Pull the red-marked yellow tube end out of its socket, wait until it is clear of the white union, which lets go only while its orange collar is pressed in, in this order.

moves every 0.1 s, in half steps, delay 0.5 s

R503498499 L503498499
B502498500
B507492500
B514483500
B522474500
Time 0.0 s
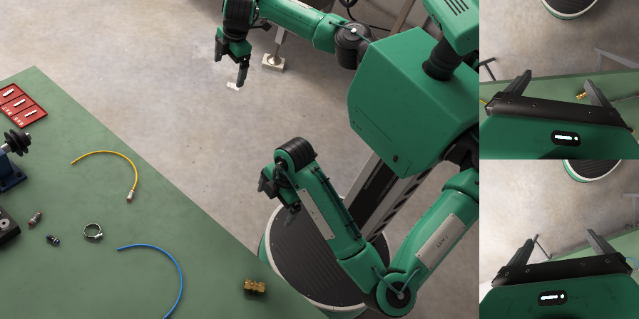C552 R525722497500600499554500416110e540707579 L560751401501600500555500416110e620734342

B528467500
B534460500
B537455500
B541451500
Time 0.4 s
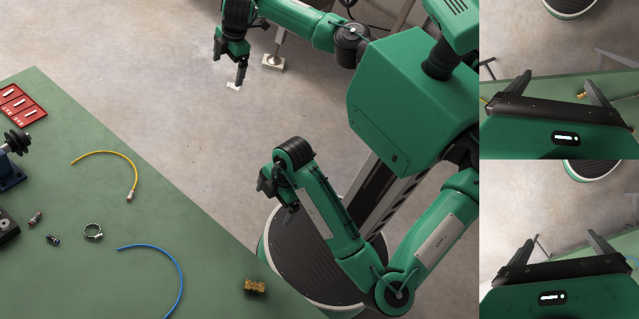C552 R523721497500600500554500416110e539707580 L558750402500600500555500416110e618734342

B543450500
B544448499
B543449499
B541452500
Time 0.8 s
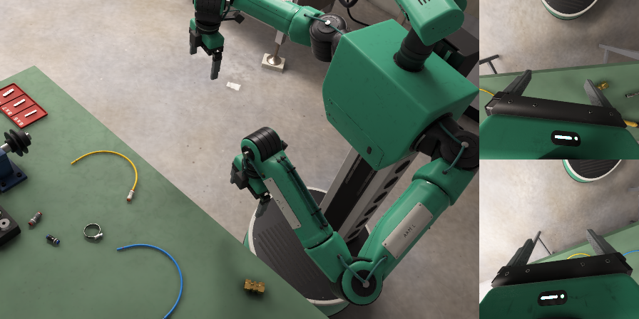C552 R503722503500600500554500416110e522707584 L539751407501600500555500416110e601734347

B538455500
B534459500
B529466500
B523473500
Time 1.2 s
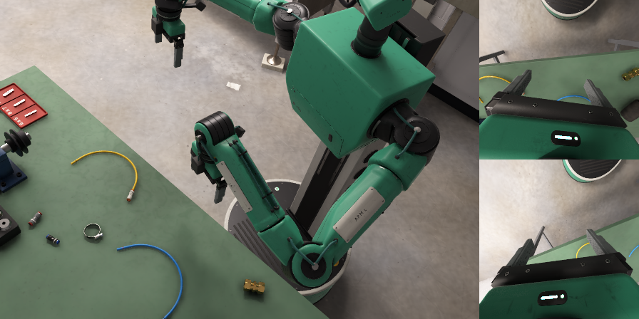C552 R475722512500600500554500416110e495707593 L511751416501600500555500416110e574734356

B516481500
B509489500
hold
hold
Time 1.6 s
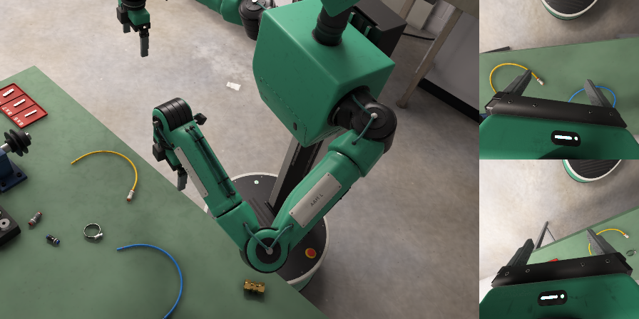C552 R452722519500600499554499416110e471707600 L488751423501600500555499416110e550734363

hold
hold
hold
R502512473500510500460e483502478 L512502496503490497460e506490490
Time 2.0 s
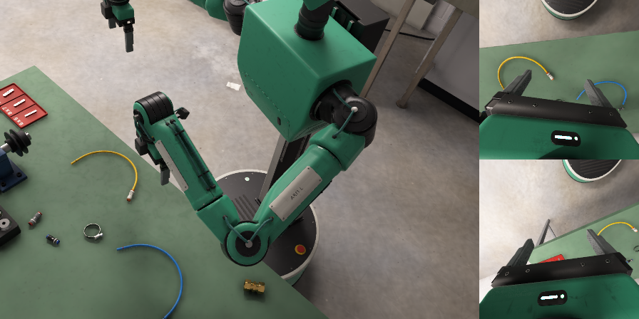C552 R443722522500600499554499416110e460707603 L479751426501600500555499416110e539734366

R506524442500522500460e467500459 L528506490506478491460e519482473
R507536412500532500460e454498438 L537510483509466489460e528476464
R508544400500540500460e451492429 L536514485512460487461e534472460
R508546400499544502460e451494424 L536514486513458488500e539470457
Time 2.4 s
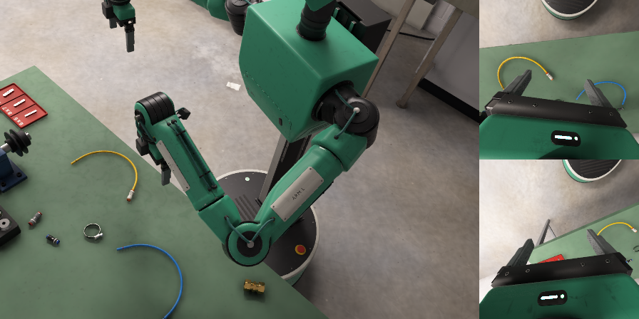C552 R444722521500600499554499416110e460707604 L480751426501600500555500416110e539734366

R508546404499544502476e456492422 L535512488515458489500e543486463
R510546407499542502500e459502419 L533512492517456490500e545512473
R510544407499542502500 L529514492519456490500e547526480
R512542412498544499500 L523516492518458492500
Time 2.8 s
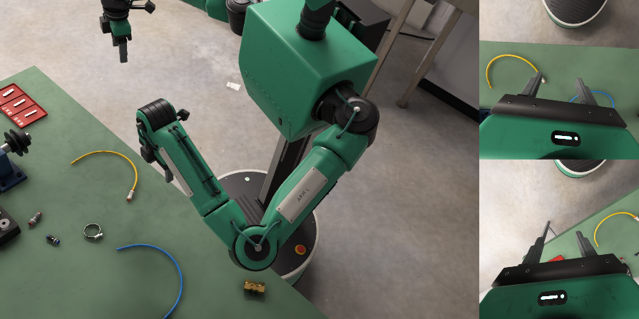C552 R444727511501600500542499409066e454707596 L484752424505600504566499425069e543730361

R512542416498544499500 L518514492517458494500
R512540421497542501500 L516514493517456494500
R514540424499542502500 L512514496519456497500
R514538428500544500500 L510514497520458499500
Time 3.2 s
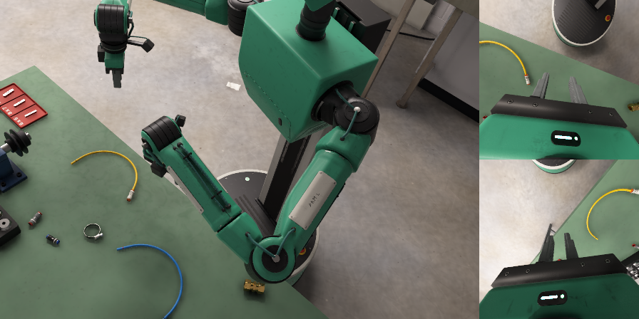C552 R445738488500600501507501400022e444706579 L491756421510598519589500454041e552728354

R514538432500544500500 L504514495520458499500
R513536436499542502500 L500516496519458501500
R513534441497542501500 L498516499518456503500
R516534444497542501500 L494514500520456504500
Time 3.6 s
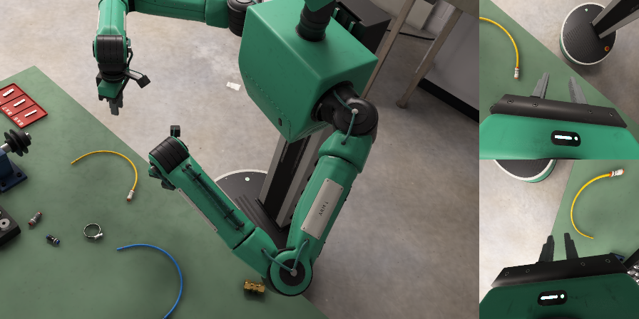C552 R447748470500600500475500403022e439711562 L495759420506594535599499484041e562734350

R516532448499542502500 L489514500519458506500
R516530450500544500500 L485514500519458507500
R516530455500544500500 L483514500516456509500
R518530460499542502500 L480514501515456510500
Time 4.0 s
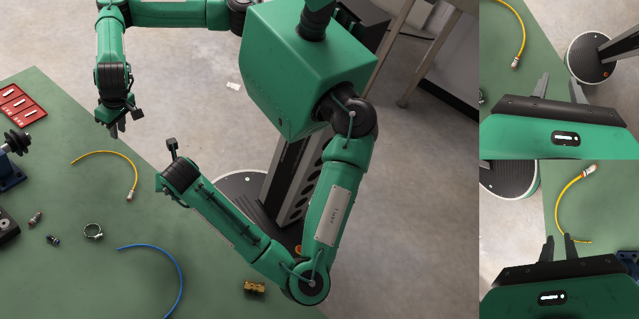C552 R450756455500600501446501416022e437716547 L495763419493588547599500516041e574740348

R519528463497542501500 L478516502517456511500
R518526466497542501500 L474514500516458513500
R518524471500542500500 L472514500514458514500
R518520477500536500500 L473512504510462513500
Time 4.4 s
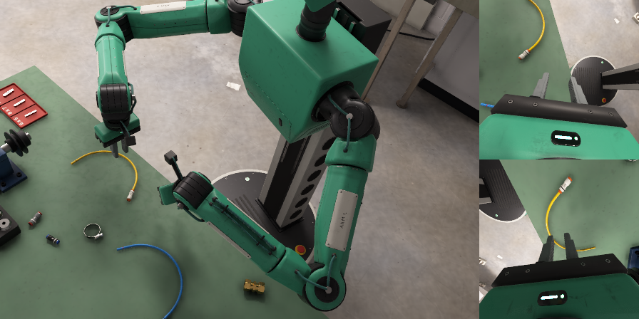C552 R453763444501600501422501438022e438721536 L492766418473580553589500546041e585746348

R518518483500532500500 L474510505508468512500e516586567
R516516487499532502500 L473508502507470514500e516628614
R519518486499536502500 L467512502507464514500e513642656
R520518487498538499500 L463514500507458516500e505626670
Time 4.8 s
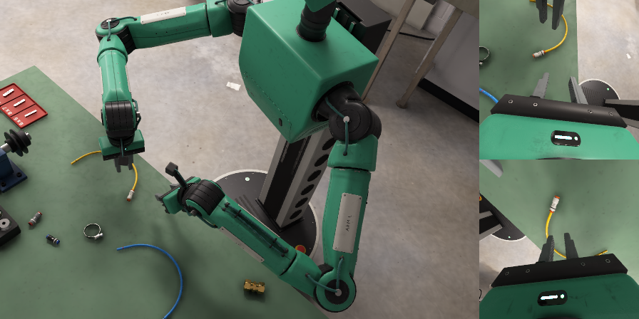C552 R456770436500600500406500465022e440726527 L487770418450571550570500572041e594752351

R519518490498536499500 L463516500507458516500e501598664
R516514493500532500500 L468514500504464512500e498568639
R513508494500524500500 L475508498503474510500e493540603
R510506497500516500500 L485504500501484507500e495524567
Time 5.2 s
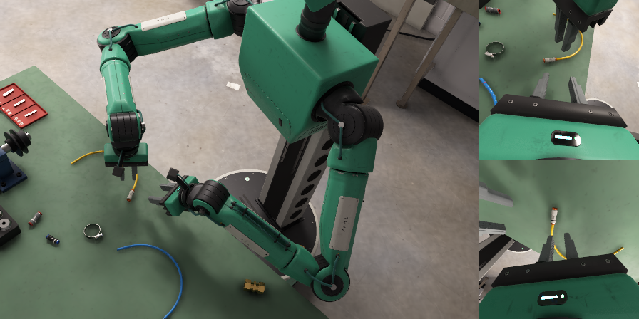C552 R460774432500600500400500490022e442730522 L481773418432562539550500586041e598770364

R506502500 L493502501e495512533
hold
hold
hold
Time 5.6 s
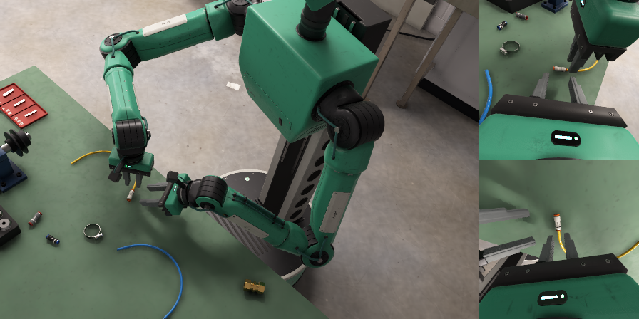C552 R463778429500600500401500516022e444734519 L473776418418554522525499597041e599791397

hold
hold
R501496503 L503496503
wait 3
R501502507500500500496 L494502504499498502500e491504516
R500506515 L486508507e485508533
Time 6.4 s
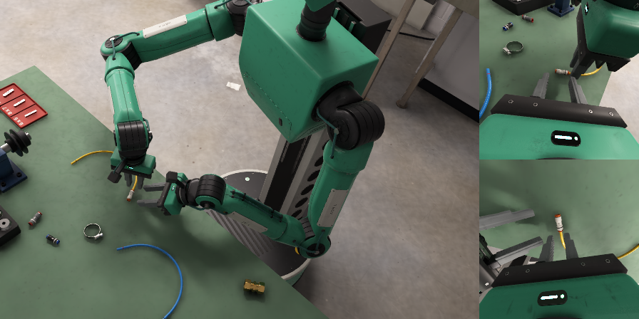C552 R464778429500600500402500520022e445735519 L472777418416552518521499598041e599794406

R499514519499500502500 L478512511498498499500e478510549
R500518517 L477514510498498499500e475510557
R503516510 L481512510e480508550
R502512505 L487510506e487506538
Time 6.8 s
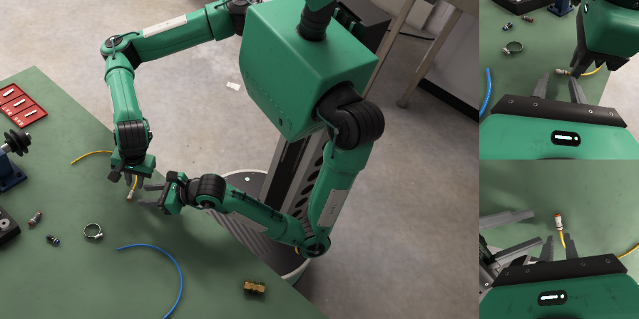C552 R464778429500600500402500520022e444735519 L472776418416552518521500598041e599794406

R502506501
hold
hold
L502498501
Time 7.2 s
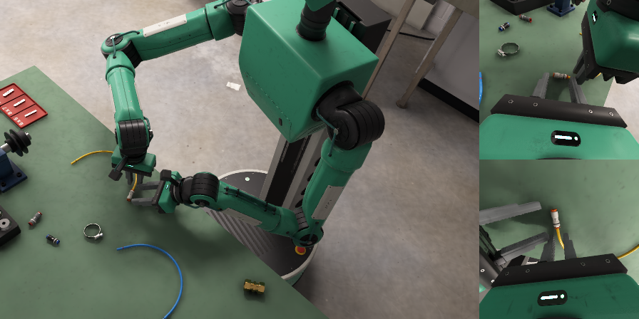C552 R464781433500600500402500520018e444736522 L467779420416552516519500598041e595796415

hold
hold
R500500500500498500500 L499500502e495502513
R498500499500498500482 L496502500e491502522
L492504503e488502525
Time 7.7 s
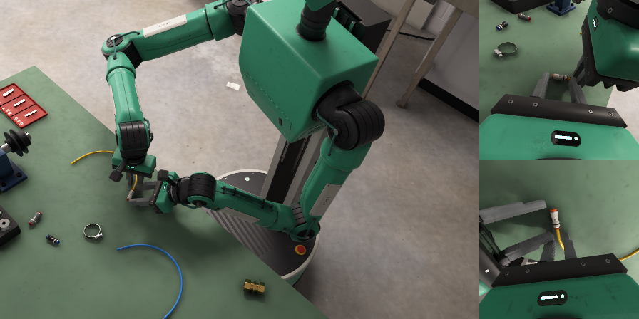C552 R464783433500600500402500520018e445737523 L466780421416552516519500598041e593796420

L490504504e486500524
L490504503e485500526
L493504501e486500524
L497502501e490500513
L499498502e494500504
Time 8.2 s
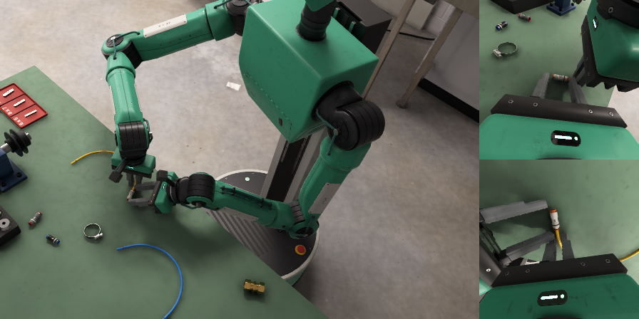C552 R464783433500600500402500519005e445737523 L465781421416551516519500598041e592797423

Le496498500
hold
hold
hold
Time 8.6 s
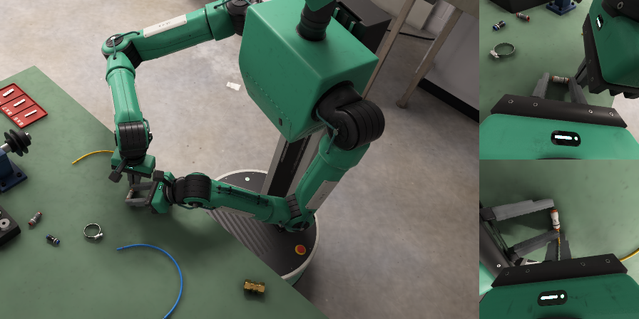C552 R463783433500600500402500519005e445737523 L463782421416552516519500598041e590797428

L501498498500500500496e493500506
L500498494e491500516
L499498491e490500520
L500500489e491500518
R503500503503500499500 L502500490e494500510
Le497500503
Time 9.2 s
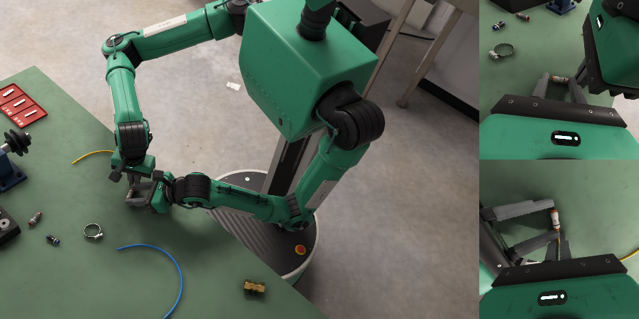C552 R463783433500600500402500520005e445737523 L463782421416552516519500598041e590797429

L501498492
hold
hold
R503500510
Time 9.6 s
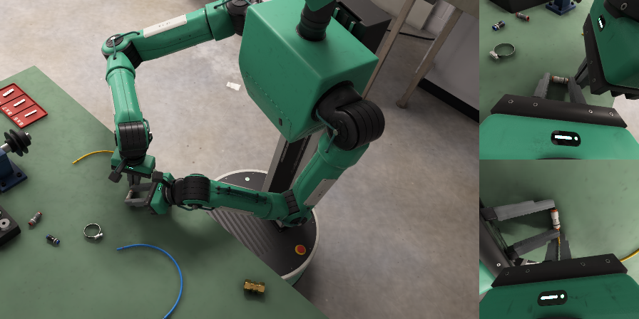C552 R463783432499600499402500520005e445737523 L463782421416552518520500598038e588797432

R503500514
R504500517
R506500517
R505500519
R503500519
R504498517
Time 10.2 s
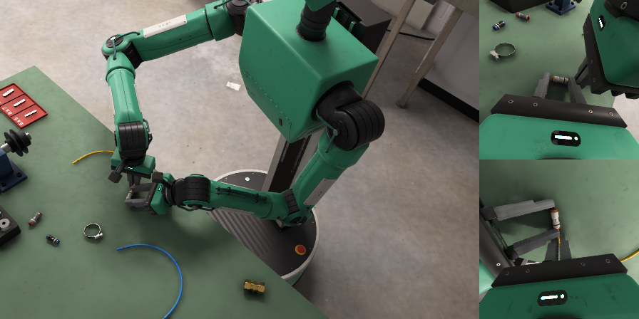C552 R463783432500600499402500520005e445737523 L463782421416552518520499598039e588797433

R504498517
R500498526
R497498533
R497498533
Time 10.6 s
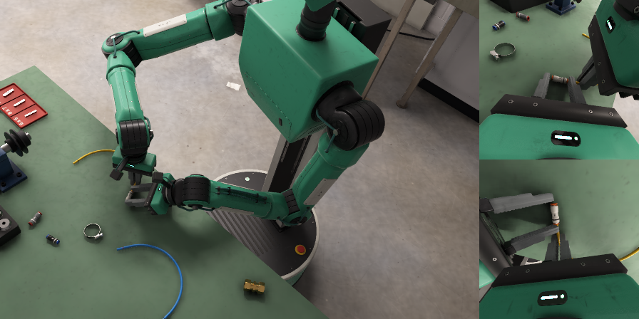C552 R464783435500600500402500520005e444737525 L463782420416552517520500598037e588797433

R496498526
R498498514
hold
hold
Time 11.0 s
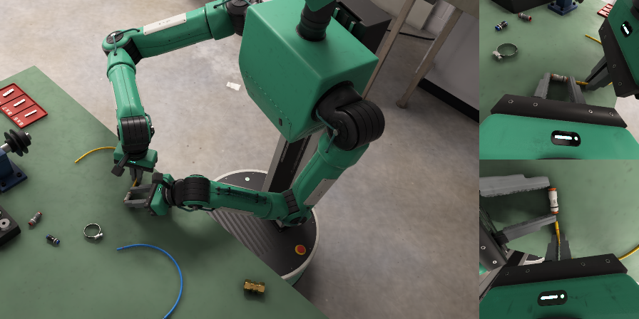C552 R464783439500600500402500520005e444737529 L463782420416552517520500598037e588797433

hold
hold
hold
hold
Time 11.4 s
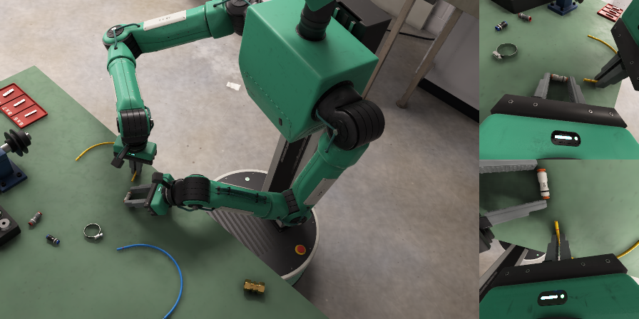C552 R463783444500600500402500520005e443737534 L463782420416552516519500598037e588797433

hold
hold
R502498501500500500517 L503498499500500500509e496498509
R502496501 L507494499e495498522
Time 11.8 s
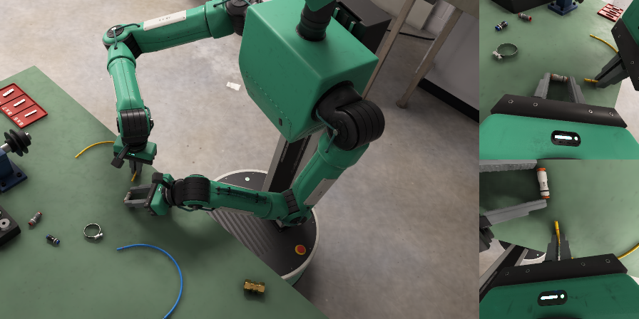C552 R463783444500600500402500520005e443737534 L463782420416552516519500598037e588797433

R502484501 L519484497e496498531
R502466501 L530470495e499500519
R503436499 L535446493
R503410499 L538426492
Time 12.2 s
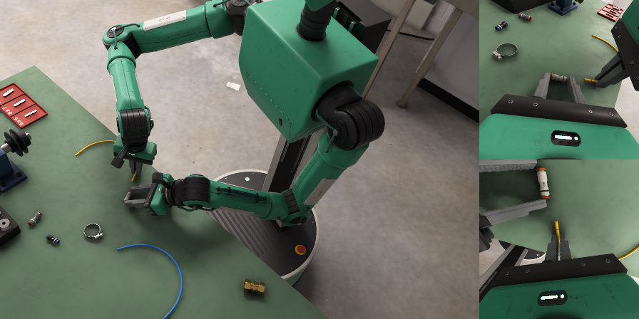C552 R463783444500600500402500520005e443737534 L463782420416552516519500598037e588797433

R503404499e478434491 L531428493
R502418501e475416492 L523442496
R500450500e484440496 L512464498
R502482501
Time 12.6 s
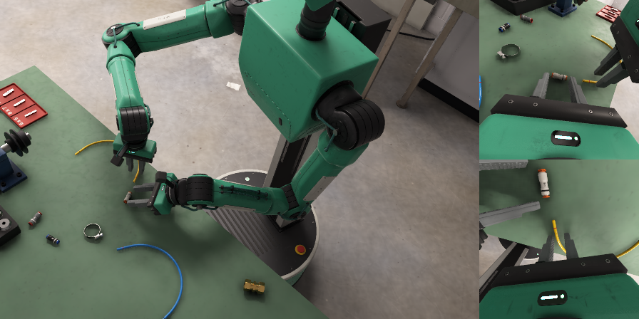C552 R463780444500600500402500520022e443735534 L466779419416552517520500598046e588796438

hold
hold
hold
hold
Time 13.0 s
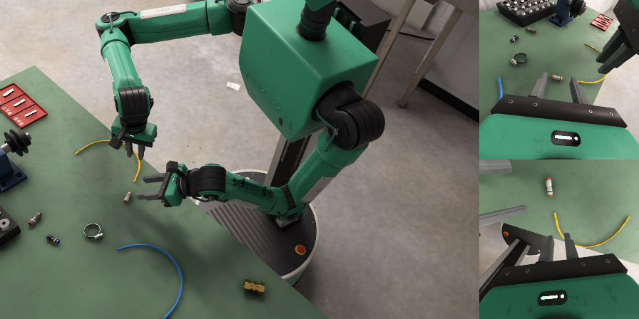C552 R463761444500600500402500520022e438722532 L472765418416552516519500598046e584796436

hold
R503498499 L503500499
hold
L503498499
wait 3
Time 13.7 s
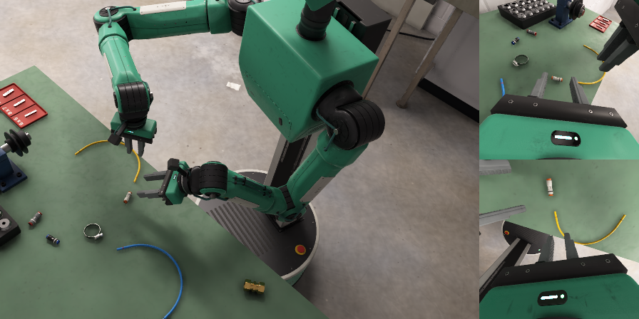C552 R463759444500600500402500520022e438719532 L472763418416552517519500598046e583796436

hold
hold
hold
hold
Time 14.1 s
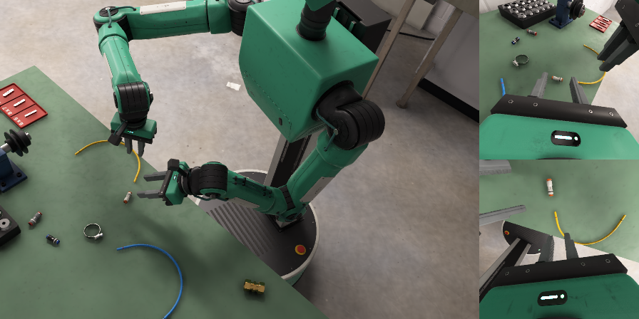C552 R463759444500600500402500520022e438719532 L472763417416552517519500598046e583796435

hold
hold
hold
hold
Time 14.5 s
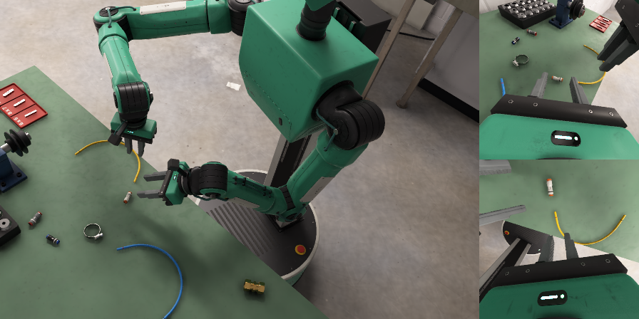C552 R463759444500600500402500520022e438719532 L472763417416552517519500598046e583796435

hold
hold
hold
hold
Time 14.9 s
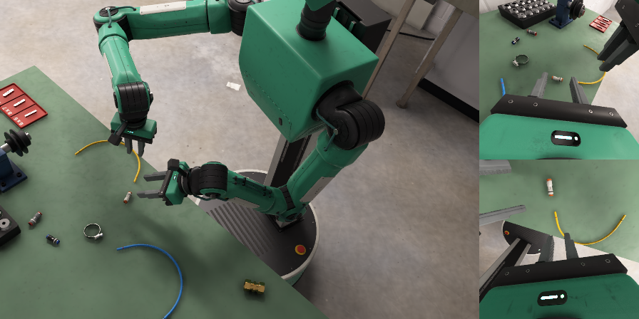C552 R463759444500600500402500520022e438719532 L472763417416552517519500598046e583796435

hold
hold
hold
hold
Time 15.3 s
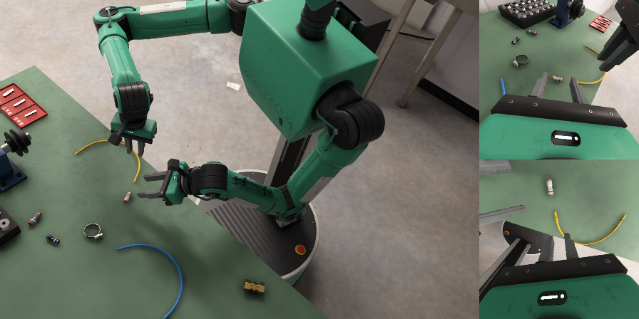C552 R463759444500600500402500520022e438719532 L472763417416552517519500598046e583796435

done
